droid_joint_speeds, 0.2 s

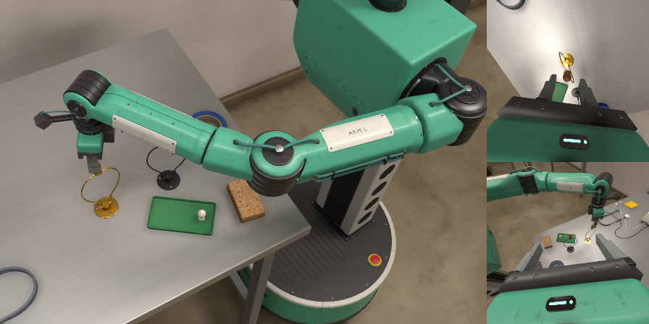R joints 25 61 34 132 -63 92 -10, 381 -335 454, 48 73 -49, 86 -49 12, 110. L joints 90 -13 -82 47 -97 91 -155, 678 -177 214, 6 -4 -100, -56 -83 0, 46. Torso joints 678. Camera 924 550 1272, -39 -42 -82, -79 60 7

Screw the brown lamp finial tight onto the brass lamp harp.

[0.00, 0.00, 0.01, -0.01, 0.00, 0.01, -0.01, 0.00, 0.11, 0.37, 0.12, 0.78, -0.16, -0.23, 0.80, 0.54, -0.002]
